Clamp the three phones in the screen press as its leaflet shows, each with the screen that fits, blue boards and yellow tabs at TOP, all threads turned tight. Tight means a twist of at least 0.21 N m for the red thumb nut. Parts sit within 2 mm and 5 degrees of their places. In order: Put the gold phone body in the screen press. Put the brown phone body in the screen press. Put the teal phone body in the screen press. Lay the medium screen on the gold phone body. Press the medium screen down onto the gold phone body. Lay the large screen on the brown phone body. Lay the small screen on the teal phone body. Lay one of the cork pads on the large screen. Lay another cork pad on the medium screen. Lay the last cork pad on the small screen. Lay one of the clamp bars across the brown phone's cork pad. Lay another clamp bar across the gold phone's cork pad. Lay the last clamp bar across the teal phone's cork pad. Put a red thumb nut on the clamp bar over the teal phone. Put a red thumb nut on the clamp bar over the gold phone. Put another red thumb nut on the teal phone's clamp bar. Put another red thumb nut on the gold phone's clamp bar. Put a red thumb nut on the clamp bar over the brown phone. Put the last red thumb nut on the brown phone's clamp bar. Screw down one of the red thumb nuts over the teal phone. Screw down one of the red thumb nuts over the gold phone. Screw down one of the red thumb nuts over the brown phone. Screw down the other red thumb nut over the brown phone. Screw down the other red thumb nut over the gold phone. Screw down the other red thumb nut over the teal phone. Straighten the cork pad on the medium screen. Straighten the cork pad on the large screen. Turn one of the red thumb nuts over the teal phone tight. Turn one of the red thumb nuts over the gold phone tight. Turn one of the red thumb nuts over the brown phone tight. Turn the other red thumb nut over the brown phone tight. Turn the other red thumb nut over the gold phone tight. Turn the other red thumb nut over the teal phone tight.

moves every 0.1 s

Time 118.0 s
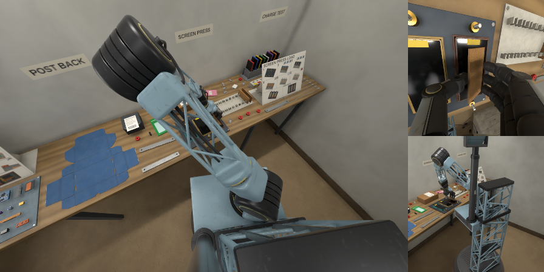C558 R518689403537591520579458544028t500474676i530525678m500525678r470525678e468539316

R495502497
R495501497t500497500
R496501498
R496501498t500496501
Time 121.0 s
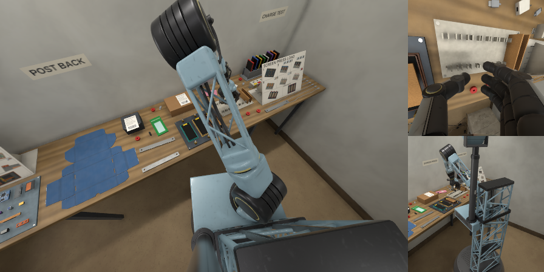C558 R550676435535592518581461545022t500476676i530522678m500521678r470523678e491537338

R541499537t500501500
R541499537t500502500i500497500m500498500r500497500
R540499537501500501500i500499500r500499500
R541499536t500506498i500497499m500497499r500497499
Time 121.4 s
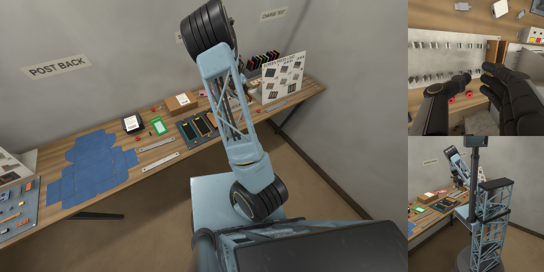C558 R568675451533593518581463544018t500478675i530521678m500519678r470521678e504541352

R539501535500499501500t500502500i500498500m500498500r500498500
R531506529500499501500t500499500i500500501m500499500r500501500
R521510520t500502500i500498500m500498500r500499500
R511507510t500501501i500498500m500499500r500498501
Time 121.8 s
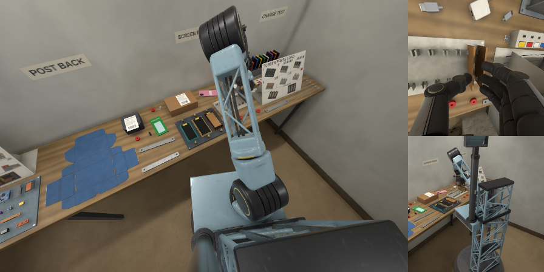C558 R580678462532593517582464545014t500480675i530519678m500517678r470520678e515548363

Rt500501500r500499500
R500500499t500506498i500496499m500496499r500496499
Rt500499500i500501500m500501500r500499500
Rt500502500i500499500m500499500r500498500
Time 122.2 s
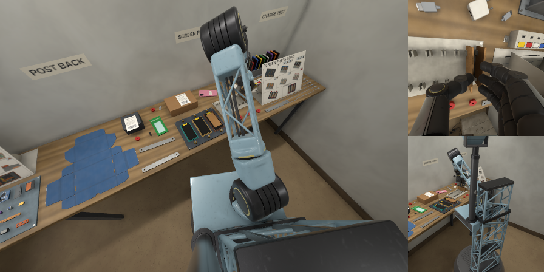C558 R581679462532593518581464545010t500482675i530517678m500516678r470517678e516549363

Rt500498502i500501501m500502501r500500501
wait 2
Rt500499500
hold
R500501500
R499510500
R499518499499500501500
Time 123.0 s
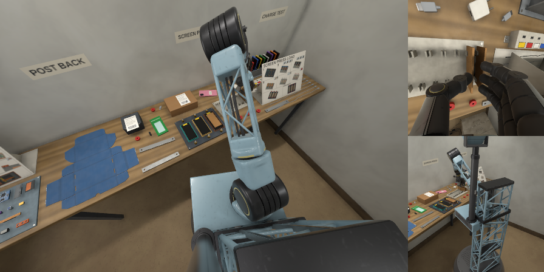C558 R581680462532593518581464545013t500481676i530518678m500517678r470517678e516549364

R500519499
R501514500
R500512500
R500511500t500502500i500497500m500498500r500498500
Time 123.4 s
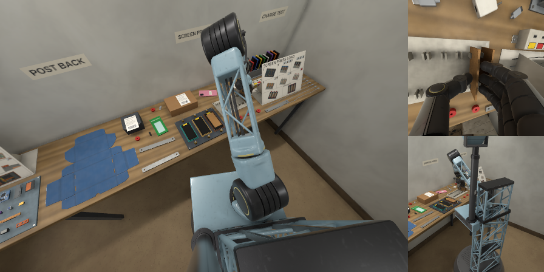C558 R580687462531594517582465545013t500480676i530518678m500517678r470517678e517553367

R501507499t500505500i500494500m500494500r500494500
Rt500505500
Rt500505500i500494500m500494500r500494500
Rt500505500i500494500m500494500r500494500
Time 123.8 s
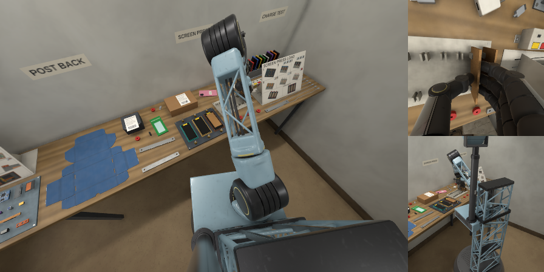C558 R581689462531594517582465545004t500485676i530512679m500512679r470512679e517554367

Rt500501499i500499499m500499499r500499499
Rt500506497i500497498m500497498r500497498
R499500500t500511495i500495497m500495497r500495497
Rt500513494i500493497m500493497r500493497
hold
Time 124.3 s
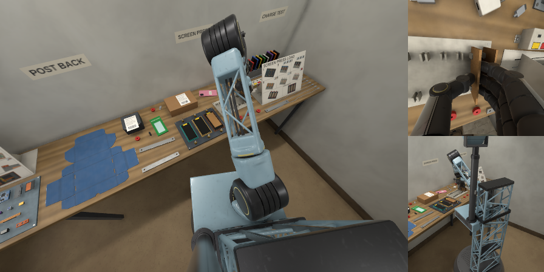C558 R581689462531594517582465545000t500487675i530511678m500511678r470511678e517554367

Ri500492497m500492497r500492497
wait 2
R500492500
R500483500
R499476499
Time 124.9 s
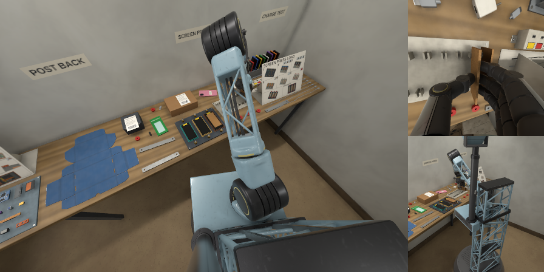C558 R580684462531594517582465545000t500487675i530510678m500510678r470510678e517552366

R497475497
R484481486
R470489474501500499500
R462496468501500498500
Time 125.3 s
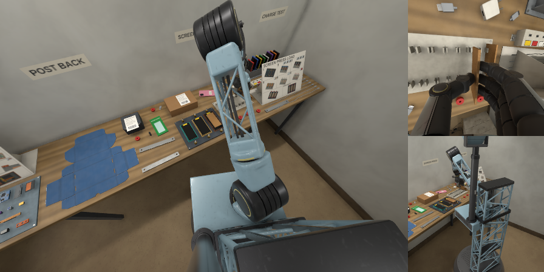C558 R572677454532593518581464545000t500487675i530510678m500510678r470510678e512544358

R460500466
R460502466500501499500
R459501466500501499500
R458501466500500498500
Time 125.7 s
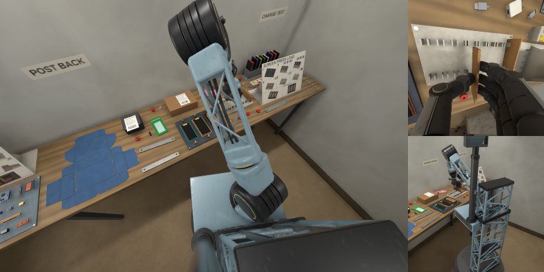C558 R554678439533592519581462544000t500487675i530510678m500510678r470510678e498539346

R459501467
R460501466500500499500
R460502466500501499500e467498467
R459502466500501499500
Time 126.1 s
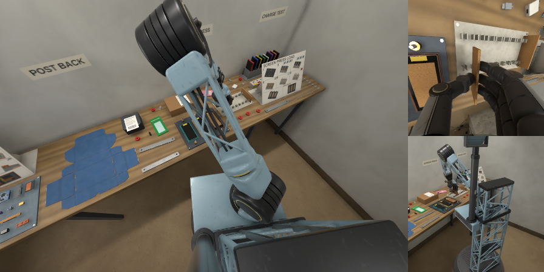C558 R536678424535591520580460544000t500487675i530510678m500510678r470510678e484536332

R459501467500500499500
R461501467500500499500
R462502468
R463504470500500499500
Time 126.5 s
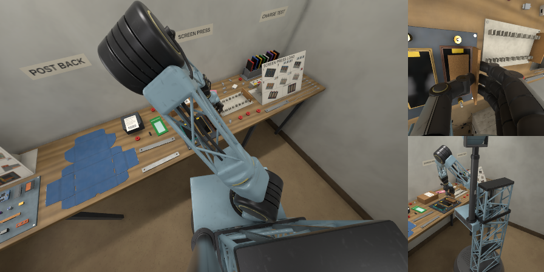C558 R519679410536591521580458544000t500487675i530510678m500510678r470510678e473535316

R465505470
R466506471
R467506473
R470506475
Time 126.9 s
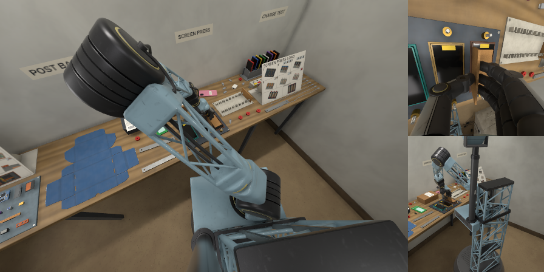C558 R504681398537591521579458544000t500487675i530510678m500510678r470510678e465537303

R474505478
R485503487
hold
hold
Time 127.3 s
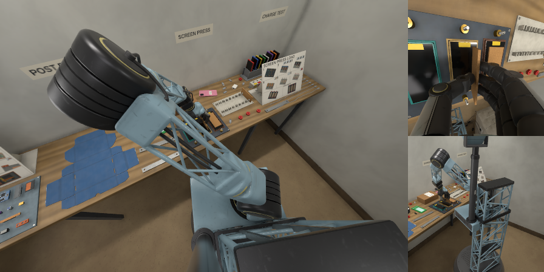C558 R499682393537591521579458544000t500487675i530510678m500510678r470510678e461538297

hold
hold
R500500500
hold
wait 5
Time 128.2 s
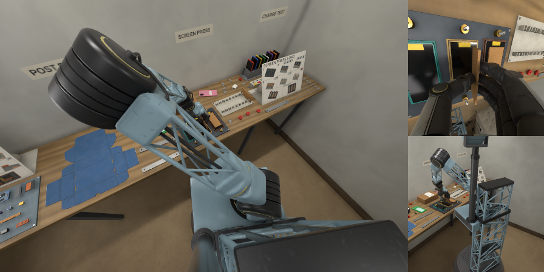C558 R499682393537591521579458544000t500487675i530510678m500510678r470510678e462537297

R504505501
R507509501499500500500
R506509501
R502506501t500509497i500495498m500495498r500495498
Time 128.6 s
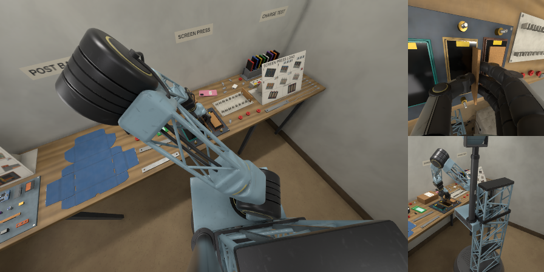C558 R501685394537591520579458544000t500487675i530510678m500510678r470510678e461539300

Rt500503499i500498499m500498499r500498499
Rt500499500i500501500m500501500r500501500
hold
Rt500499500i500501500m500501500r500501500
Rt500499500i500501500m500501500r500501500
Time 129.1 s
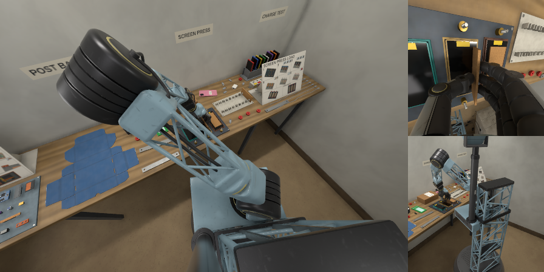C558 R501686394537591520579458544003t500485676i530512678m500512678r470512678e461539301

Rt500499500i500502500m500501500r500501500
Ri500501500
R500500499
R498500498t500496500i500504500m500505500r500505500
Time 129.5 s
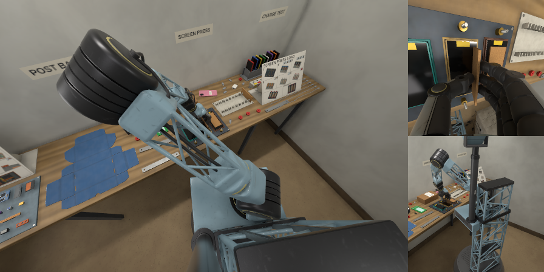C558 R501686394537591520579458544005t500484676i530513678m500513678r470513678e461539301

R496499498t500499500i500502500m500502500r500502500
R495500498t500496500i500505500m500505500r500505500
R495502498t500498500i500502500m500502500r500502500
R496503497t500495500i500504500m500505500r500505500
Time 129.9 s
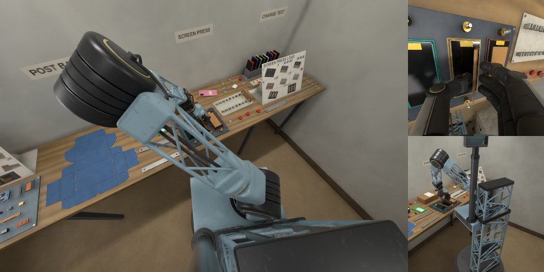C558 R499686393537591520580458544013t500481676i530517678m500517678r470517678e460539299

R496503497t500498500i500501500m500501500r500501500
R497503498t500495500i500504500m500504500r500504500
R497504499t500498500i500502500m500501500r500501500
R497505498t500495500i500505500m500505500r500505500
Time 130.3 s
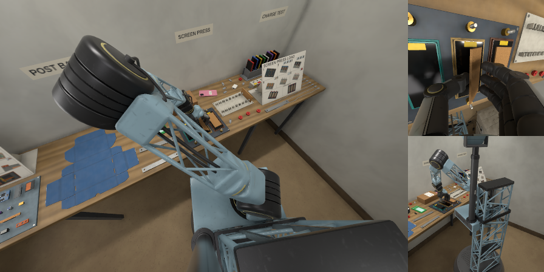C558 R497688392537591520579458544020t500477676i530520678m500520678r470520678e459540299

R496506497t500494500i500506500m500506500r500506500
R494504497m500506500r500506500
R494502497
R495501497
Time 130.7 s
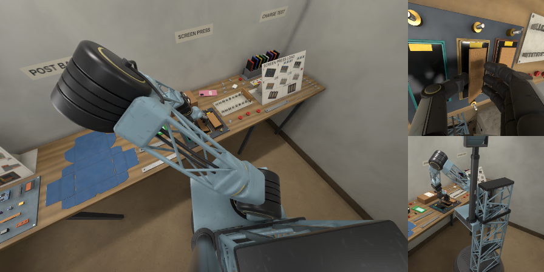C558 R495689391537591520579458544029t500474675i530526678m500526678r470526678e458542298

R497501498t500496501
R497501498
R497501498t500495501
R497500498t500498501
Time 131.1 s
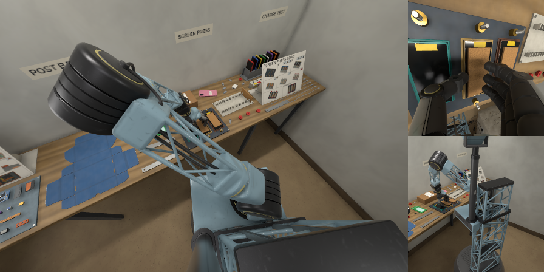C558 R493690390537591520579458544032t500471676i530526678m500527678r470526678e457542297

R498497499t500501500
R498493499t500501500
R499489499
R499487499
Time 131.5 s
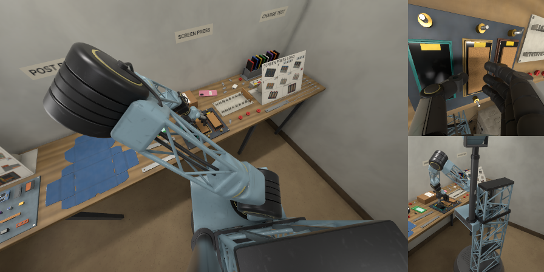C558 R492687389537591520579458544032t500471676i530526678m500527678r470526678e458540295

R500488499
R500492500
hold
hold
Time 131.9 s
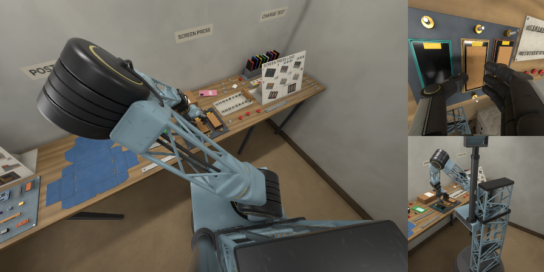C558 R492683389537591520579458544032t500471676i530526678m500527678r470527678e459539293

hold
hold
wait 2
R507491503499500502500t500499500i500501500m500501500r500501500
R514483507498500504500i500502500
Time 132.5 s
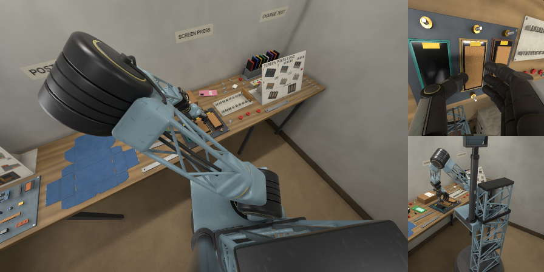C558 R494681390535592519580460544033t500471676i530527678m500527678r470527678e461537294

R523487513496501508500t500497500i500504500m500504500r500504500e528480522
R529497516495501510500t500497500e529486533
R532502519494500511500t500499500i500502500m500502500r500502500e530489538
R534501518494500512500t500496500i500504500m500503500r500504500e531492539
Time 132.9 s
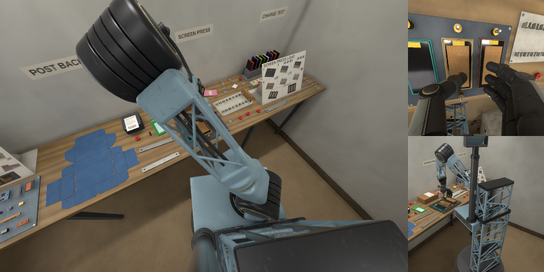C558 R506680397521597511585476546039t500468676i530530678m500530678r470530678e473530306

R533501518494500512500t500500499i500499500m500499500r500499500e529496539
R531504518494500511500t500497500i500502500m500502500r500502500e524501538
R530507517494500511500t500495500i500504500m500505500r500504500e518508538
R522506512496500508500t500495500m500505500e511508527
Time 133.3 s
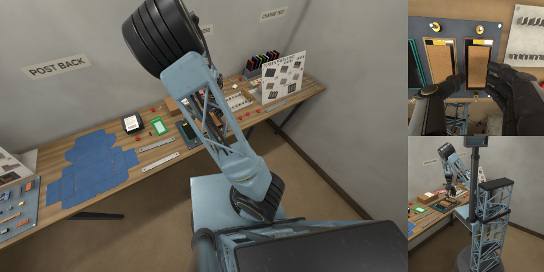C558 R519682404505600503588494547045t500465676i530533678m500534678r470533678e483531323

R510502505e505503512
Re501500502
hold
hold
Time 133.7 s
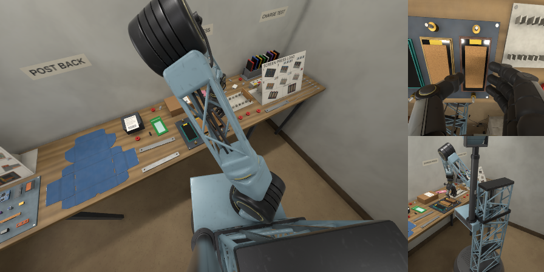C558 R520682404504600502588496548050t500462676i530535679m500535678r470535678e485532326

R501500500
R500500500
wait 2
R500501500i500499500m500499500r500499500
R500508500500499501500t500501500
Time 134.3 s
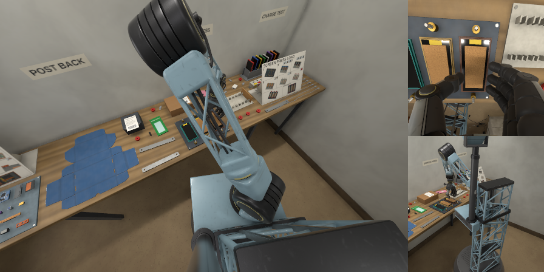C558 R520683405504600502588496548050t500462676i530535679m500535678r470535678e484532326

R500515500t500502500m500498500r500498500
R500517500t500503499i500498499m500498499r500498499
R500516500t500502500i500499500m500499500r500499500
R499513500t500501500
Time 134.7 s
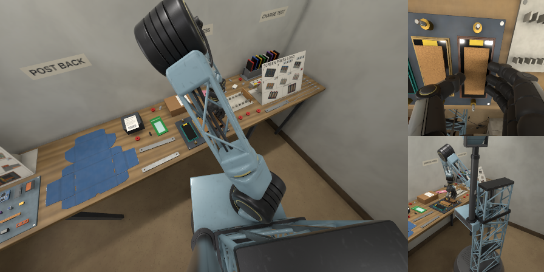C558 R520690405503600502587496548046t500464676i530534678m500534678r470533678e485535331

R500509500t500501500i500498500m500499500r500498500e498506505
R500504499t500504500i500495500m500495500r500495500e499504503
Rt500505500i500494500r500495500e500501501
Rt500499500i500495500m500495500r500495500
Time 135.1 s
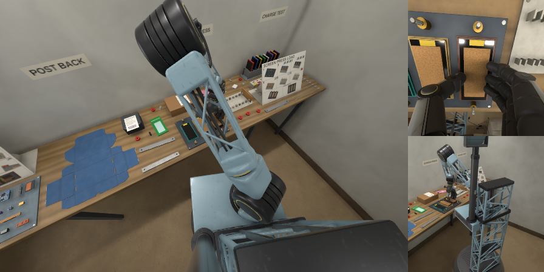C558 R519691405503600502588496548040t500467676i530529678m500530678r470530678e484536332

Rt500501500i500499500m500499500r500499500
Rt500504499i500498499m500498499r500498499
Rr500498499
hold
hold
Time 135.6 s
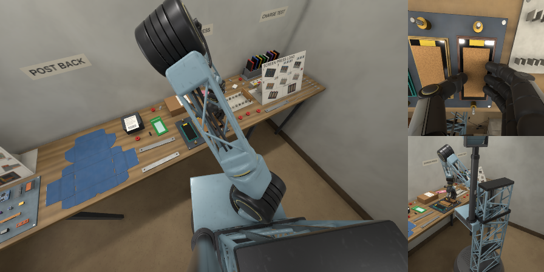C558 R519691404503600502588496548035t500470675i530528678m500528677r470528677e484536332

hold
R500501499
hold
hold
R500501499
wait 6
Rt500500501i500500501m500500501r500500501
R500499499t500497501i500504501m500503501r500503501
R500497499t500496501i500504500m500504500r500504500
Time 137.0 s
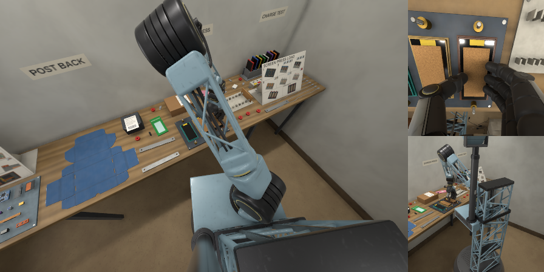C558 R519691404503600502588496548035t500470675i530529678m500529678r470529678e484536331

R500492500t500494501i500504500m500504500r500504500
R500484500t500494501i500504500m500505500r500505500
R500483500t500496500
Rt500498500m500502500r500502500
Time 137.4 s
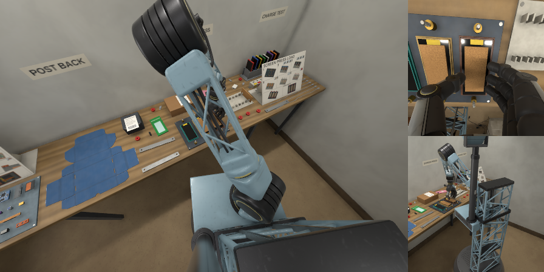C558 R519686404503600502587496548047t500464676i530533678m500534678r470534678e485533328

hold
R501500500
hold
hold
